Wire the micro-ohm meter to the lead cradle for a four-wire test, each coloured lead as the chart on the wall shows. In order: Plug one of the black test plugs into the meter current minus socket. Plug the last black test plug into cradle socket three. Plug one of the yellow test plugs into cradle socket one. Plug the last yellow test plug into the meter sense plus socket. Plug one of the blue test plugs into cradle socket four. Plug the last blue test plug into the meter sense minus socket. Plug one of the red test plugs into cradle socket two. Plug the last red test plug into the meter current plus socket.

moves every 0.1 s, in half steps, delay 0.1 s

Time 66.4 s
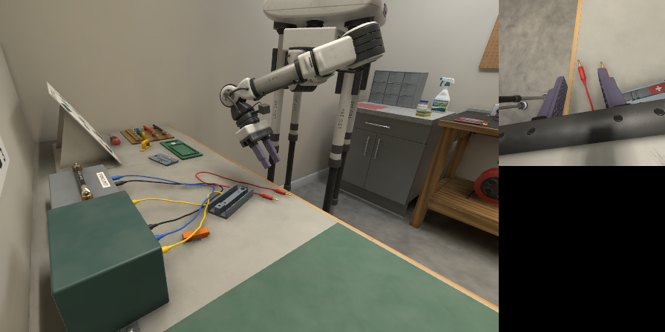C523 R517565413553576464444500417046e567485420

R518532494505494507474
R534566489509490515500
R538590487511486519500
R526588490509488517500
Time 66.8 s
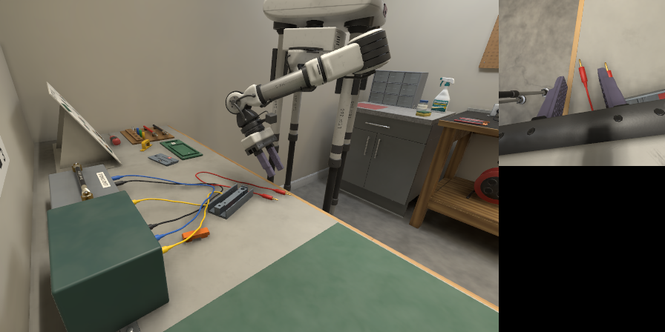C523 R522574412550581469448500415043e572488420

R515574494507492511500
R507552498
R503528500
R500510500
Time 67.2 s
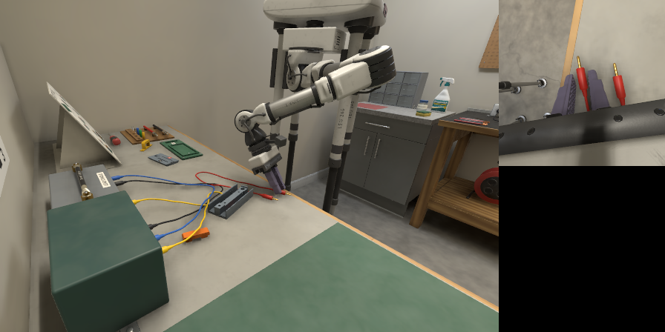C523 R524587411546585475452500412020e578497420

hold
hold
R500504500500500500495
hold
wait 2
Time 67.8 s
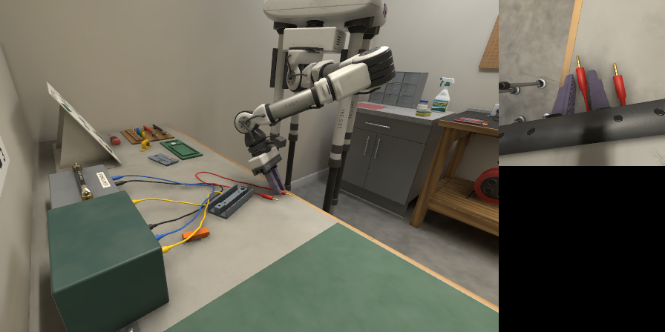C523 R524587411547585474452500412017e578498420

hold
hold
R500504500500500500485
hold
hold
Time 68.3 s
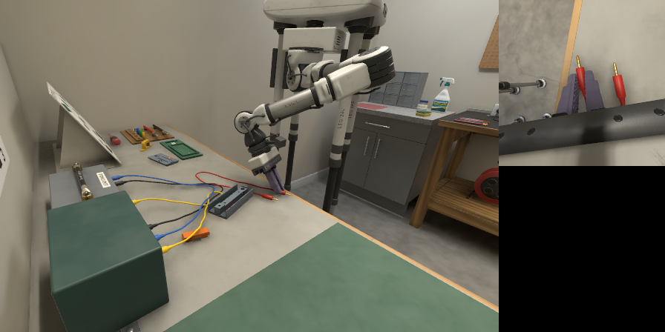C523 R524587411547585474452500412011e578498420

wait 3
R500454500502508501500
R501402498502516501500
R500364497500530500500
R494360498498542499500
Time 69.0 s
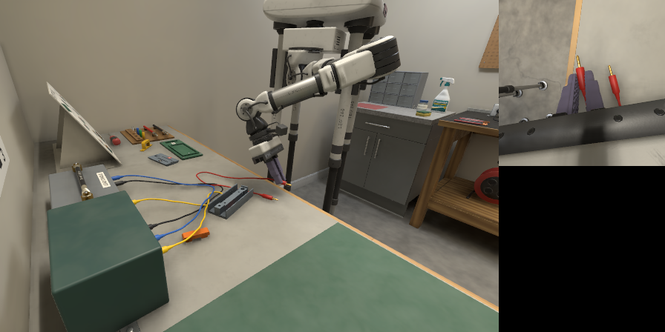C523 R524575410544585471446500416011e580492422

R472366491498552499500
R443380485501556498500e512460520
R408408478501560498500e482502491
R380436472500562500500e454514474
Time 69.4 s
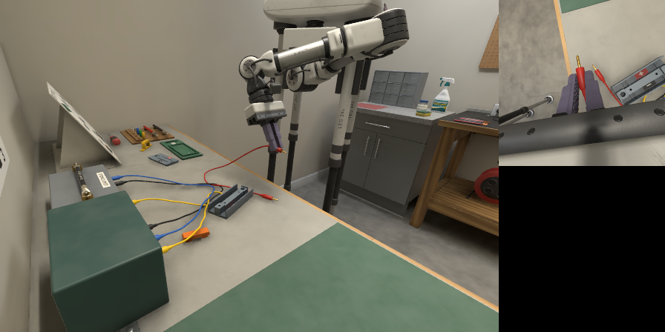C523 R517549409531585458420500440011e585476429

R362462468497564500500
R357478469499566502500
R354492469499568502500
R354502469499570502500
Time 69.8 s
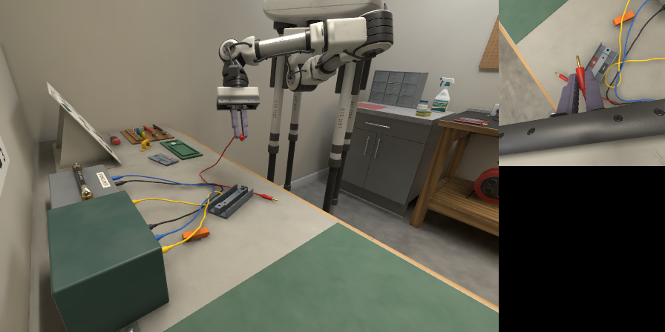C523 R490542403511585448402500481011e574478424

R353510471499570502500
R354516472499568502500
R356528473500566500500
R362544475502564501500
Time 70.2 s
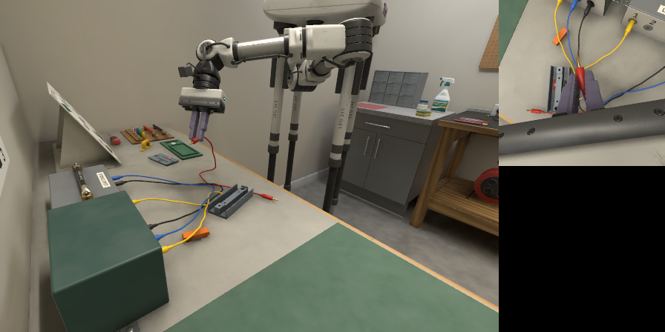C523 R461544397486585449404501527011e560483419

R375568481500562503500
R393590484500558503500
R412610489499554502500
R426620490499546502500
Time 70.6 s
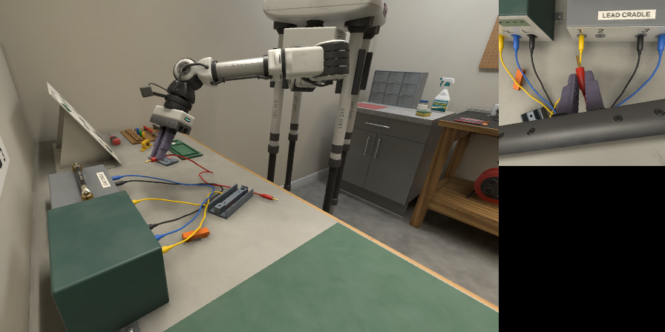C523 R438558392467585459423500563011e548495416

R445610490499532502500
R462588490502518501500
R479550491
R489520494500502500500
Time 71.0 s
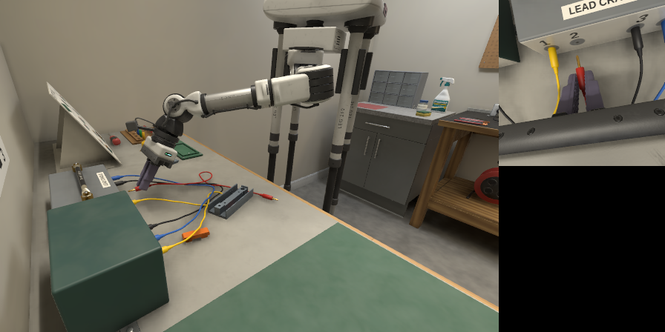C523 R427578390459585467437500577011e540509415

hold
hold
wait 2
R492504497
R485508490
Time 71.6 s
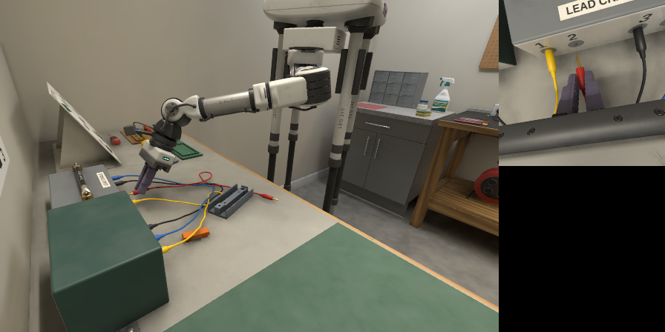C523 R427579390459585467437500578011e539510415

R481506488
R483502489
R487500490
R489500491
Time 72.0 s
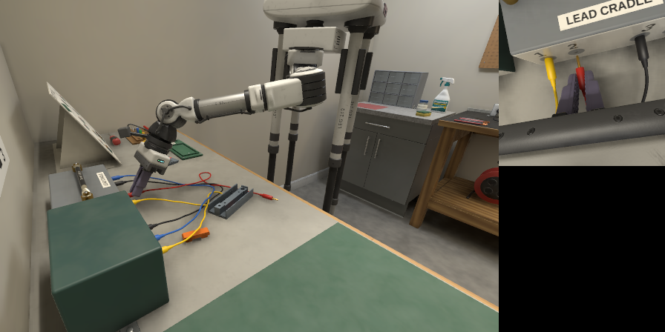C523 R424580388459585467437500578011e535511416

R492500494
hold
hold
hold
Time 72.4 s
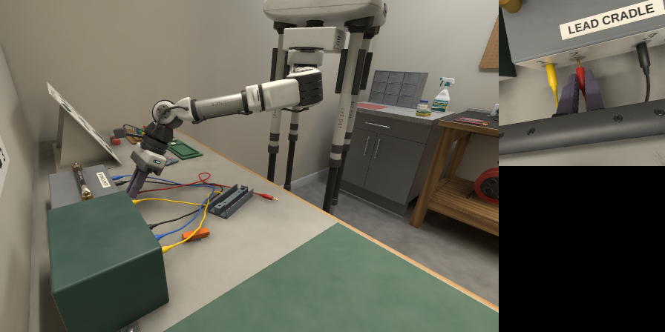C523 R422580386459585467437500578011e534512416

R491500493
R481500485
R475500480498498503500
R478502483496498505500
R483502486496500505500
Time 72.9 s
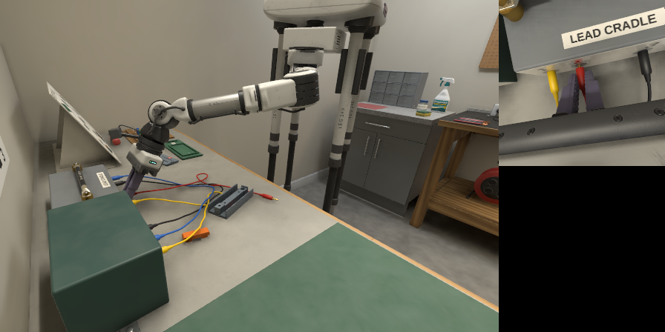C523 R420580385459585467437500577011e531512417

hold
hold
R495500496498500503500
R503500502499500502500
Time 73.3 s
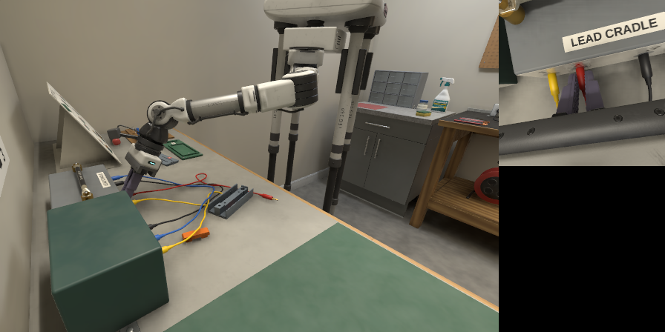C523 R419580384459585466436500577011e530513417

R505500504500500500500
hold
hold
R500500503500500500510
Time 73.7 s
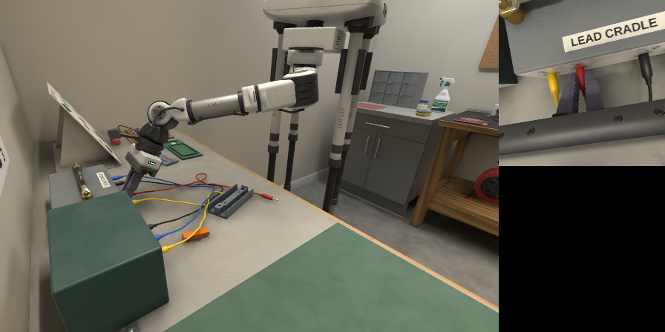C523 R419580384459585466436500577011e531512417

R500500500500500500514
hold
R500500500
hold
hold
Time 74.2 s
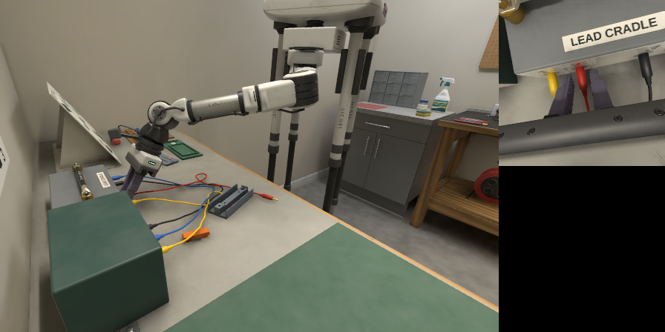C523 R419580384459585466436500577025e531512417

hold
R525466510500490500500
R554434519500478500521
R587428522498456503500
R605452522498440503500
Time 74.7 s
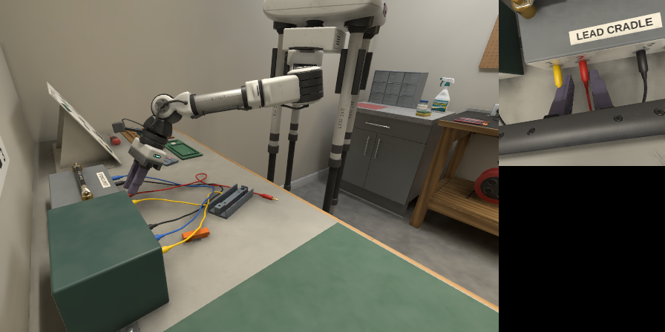C523 R424574386461585463431500573025e535508416

R611474521496430502500e547460499
R606486520496426502500
R604492520494424501500
R600496518494424501500
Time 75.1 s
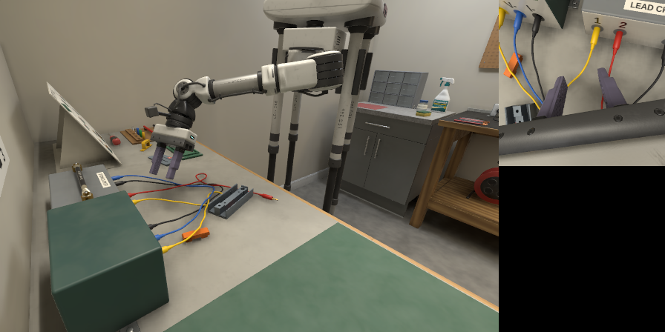C523 R445567391479583448407500536046e545500415

R598498518494426498500
R598500518494426498500
R598500521494426498500e500500500
R600500522494426498500e496470505
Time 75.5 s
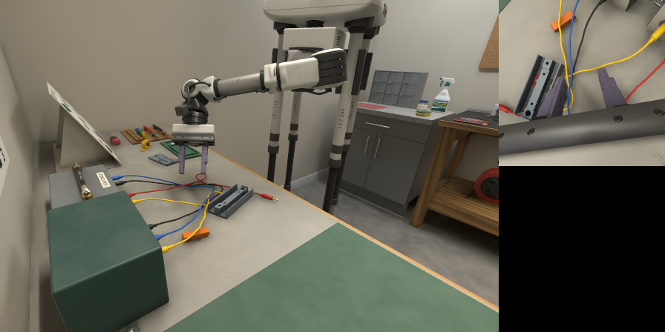C523 R464566395508580441401500487046e547500415

R601500524495426496500e495444509
R604498523497424495500e500442510
R608500524497424495500e514456508
R613500525497426495500e524460509
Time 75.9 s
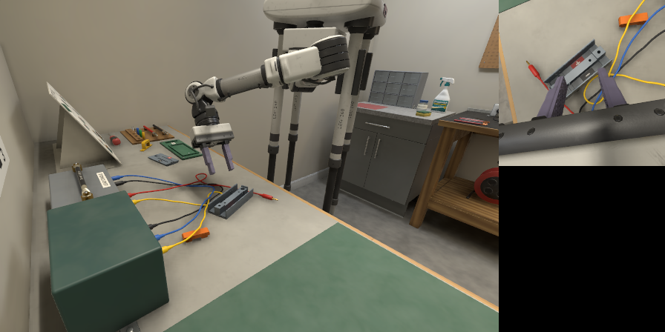C523 R484566399537578449419500441046e547492417

R605500524498436496500e533460510
R587498522498452496500e535474507
R553500514500472497500e525490504
hold
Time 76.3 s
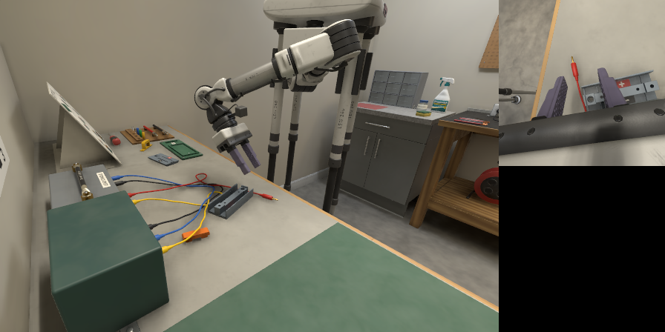C523 R504566404557576468452499413046e553485418

hold
hold
R500500500
R511518499500500500481
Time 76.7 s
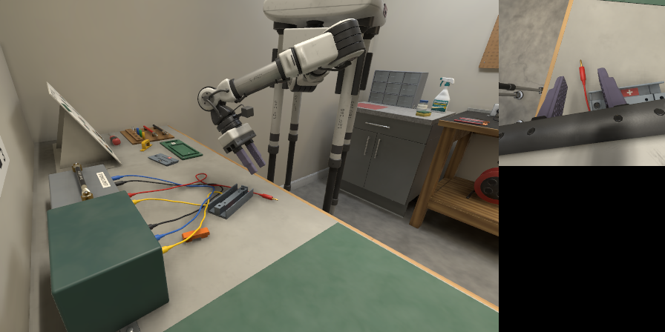C523 R507566405559576471456500410046e554484419

R528548494500502500500
R537574491500504500500
R535588492500506500500
R521582493
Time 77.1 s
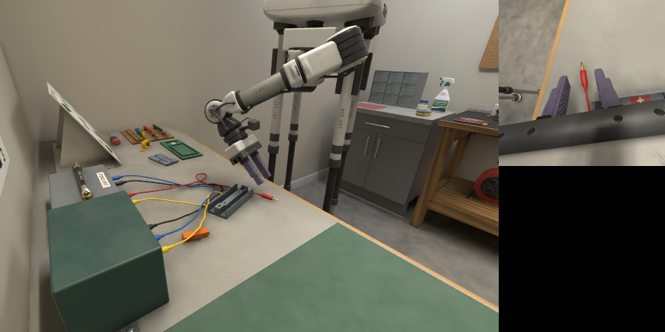C523 R512576403558575470454500411030e557488418

R510564497
R503540500
R500518500
hold
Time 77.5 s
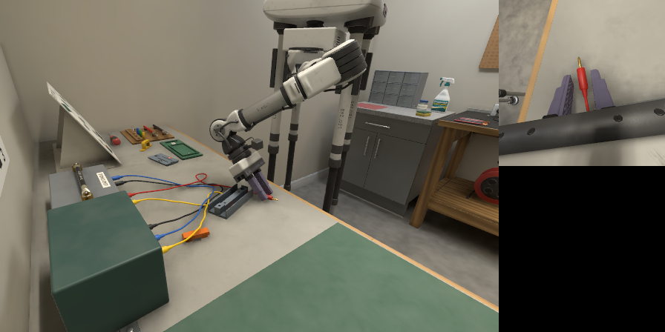C523 R514587403558575469453500412027e556495416

hold
R500506500502502501492
R500504500502500501473
R500504500502500501500
hold
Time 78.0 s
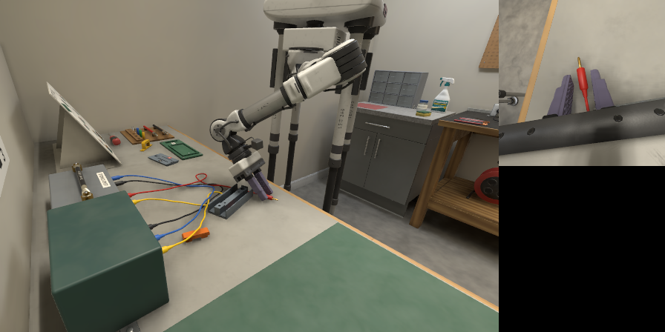C523 R514587403558575469453500412027e556495416

hold
hold
hold
hold
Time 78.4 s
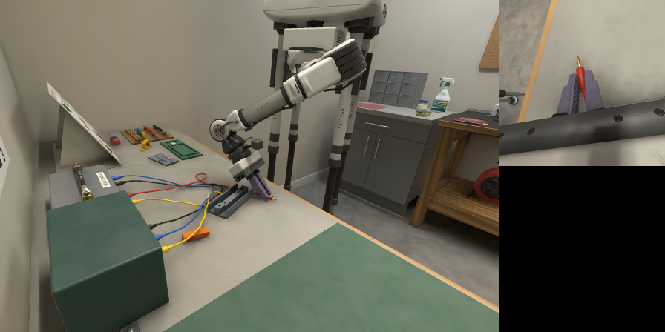C523 R514587403558575469453500412010e556495416

hold
R501458498503506502500
R502412497505516507500
R502374497509530515500
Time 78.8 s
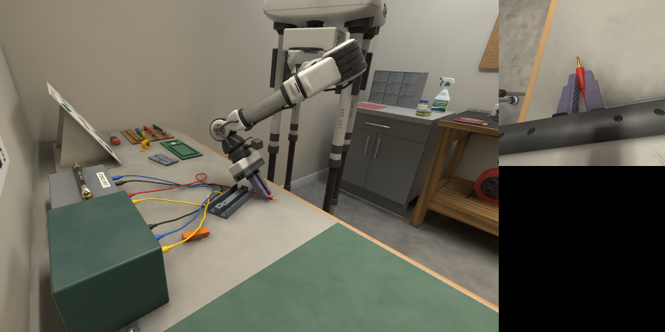C523 R514585403557576469452500412010e557494417

R500370497514540518500e599428539
R490372487516550518500e607456541
R476378476519554518500e594490533
R450394460520560516500e560512517
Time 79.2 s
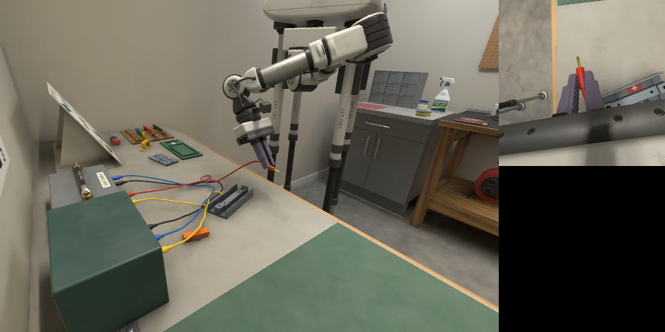C523 R513560402539584463431500428011e575479424

R425414441520564513500e518520499
R404446425517566508500
R397470414511568506500
R403492403505570504500
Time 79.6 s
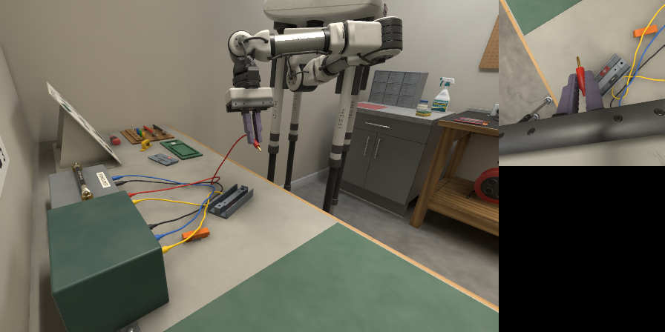C523 R500542391515592464407501463011e580481425

R416508393500570503500
R433526384493568502500
R450540379486568502500
R464550380481568505500
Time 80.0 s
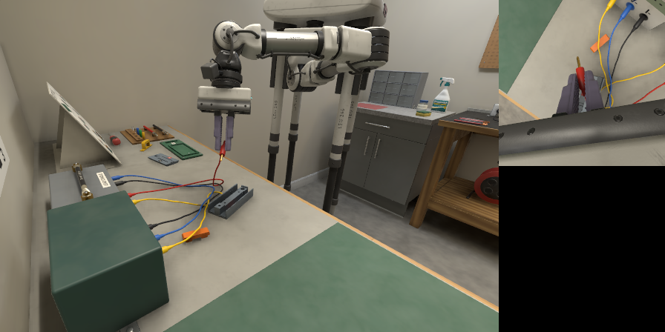C523 R483542371496593463400500510011e571488420

R473556382477566510500
R478570389474560513500
R481584401475556516500
R483602425476552517500
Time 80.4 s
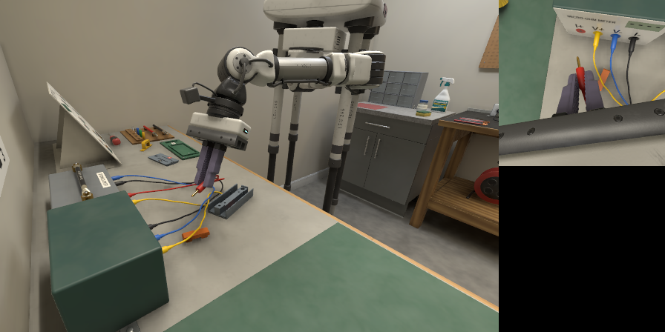C523 R477553347473586457415500552011e571502418

R485612448481546518500
R485606468487532513500
R485584478494518508500
R486550489
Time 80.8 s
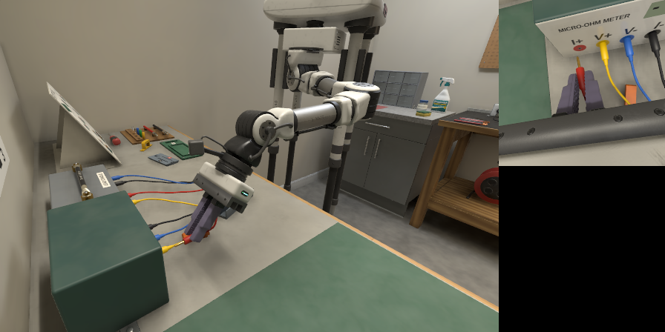C523 R474572335451576458435500576011e572521418

R492520494499502502500
R497504498
hold
hold
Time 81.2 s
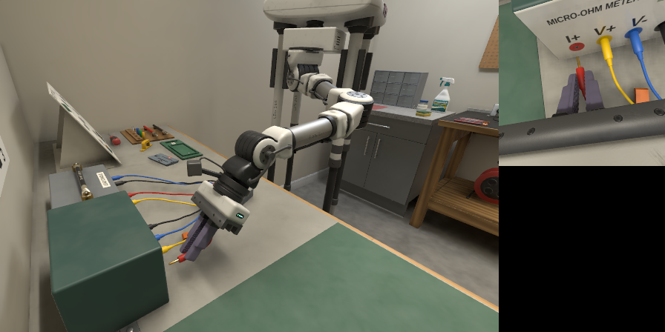C523 R472579333448575459437500578011e569525418

hold
hold
R492502497
R485504493500498500500
R482504491
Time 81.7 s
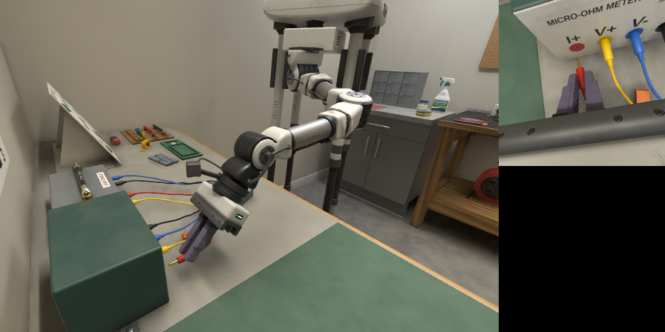C523 R471579333448575459437500578011e568525418

R485502490
R487500487
R487500490
R492500494
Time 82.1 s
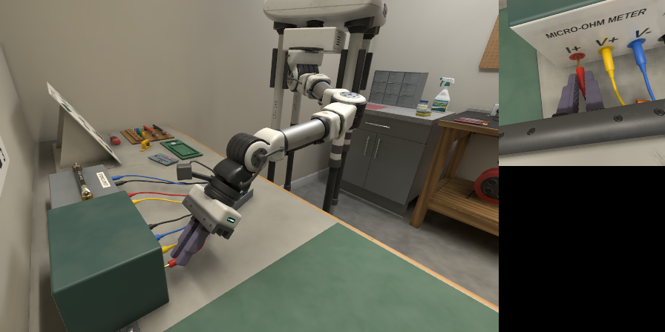C523 R468579331449575458437499577011e564525417

hold
hold
R489500491
R480500484
R476500481499500502500
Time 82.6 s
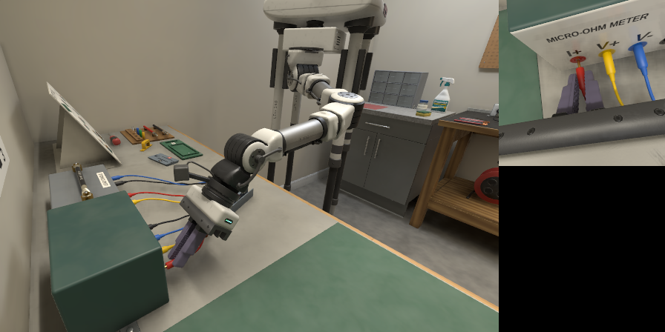C523 R467579330449575458437500577011e562525417

R478500483495500503500
R481502485
hold
R486500489496500505500
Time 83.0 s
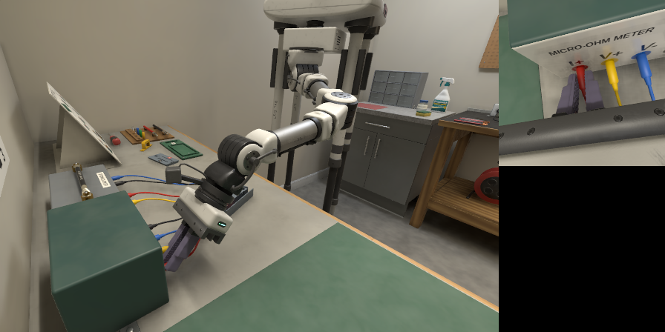C523 R465579328449575458437500577011e558526417

hold
hold
R494500498498500503500
R502500504499500502500
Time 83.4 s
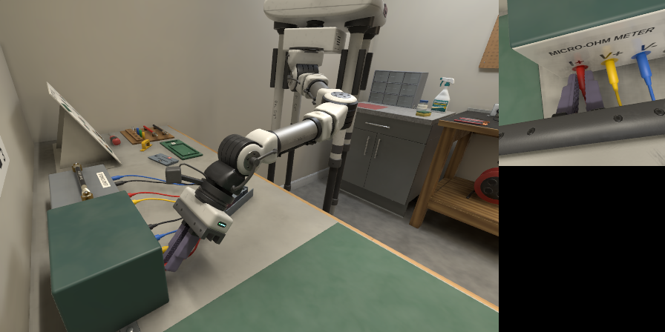C523 R465579328449575458437500577011e558526417

R503500505500500500500
hold
hold
R500500503500502500510
R499498502500502500514
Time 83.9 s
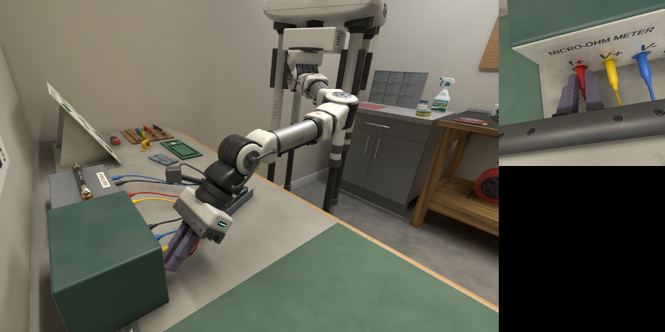C523 R465579328449575458436500577011e559525416

hold
R499498502
hold
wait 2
R508464506
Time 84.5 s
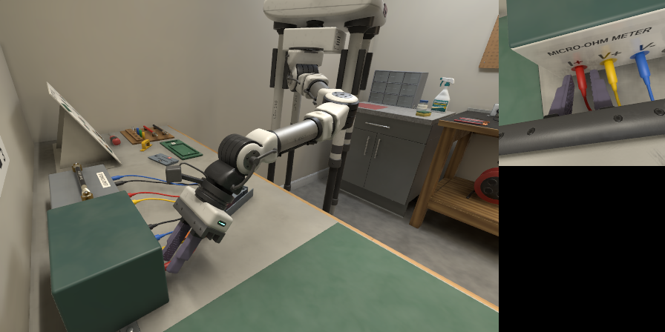C523 R465579328449575458437500578025e559525417

R516428512500500500540
R522394515500498500540
R524392519502500501540
R531392525500500500540
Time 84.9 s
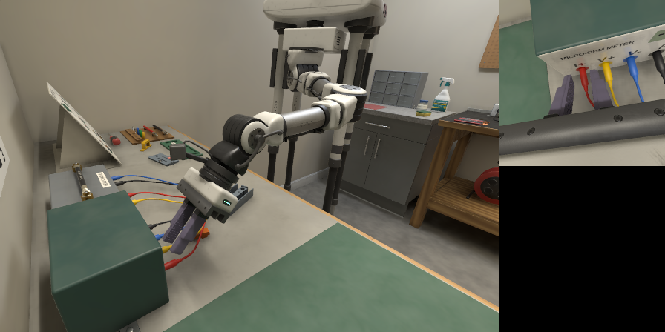C523 R468567330449575458437500577025e564519416

R544404532499500502540
R547422537499500502531
R544446535
R525474523
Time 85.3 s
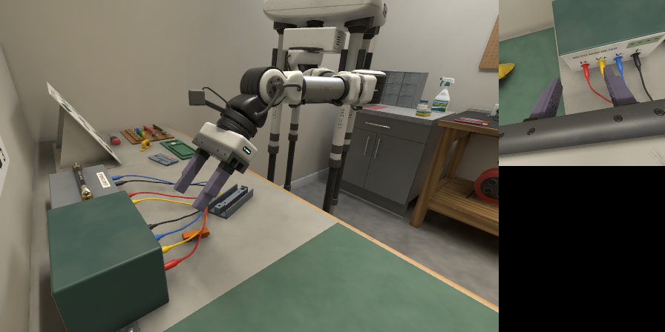C523 R475548336448574457436500577068e575509418

R511492509
hold
hold
hold
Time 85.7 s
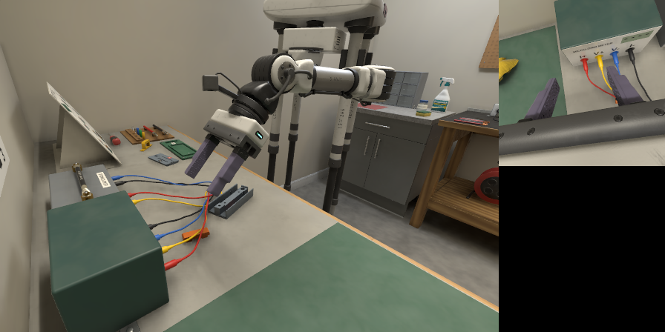C523 R479544339448574457437500577070e580507420

hold
hold
hold
hold
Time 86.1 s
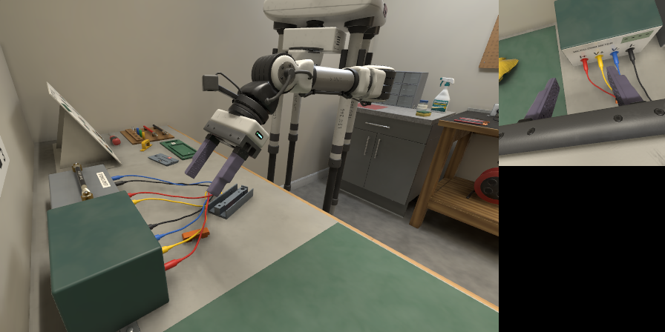C523 R479544339448574457437500577070e580507420

hold
hold
hold
hold
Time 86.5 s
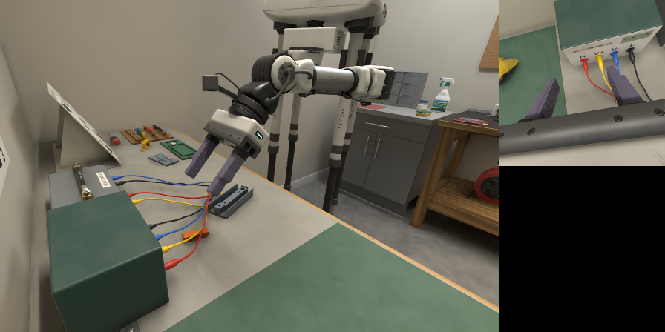C523 R479544339448574457437500577070e580507420

done
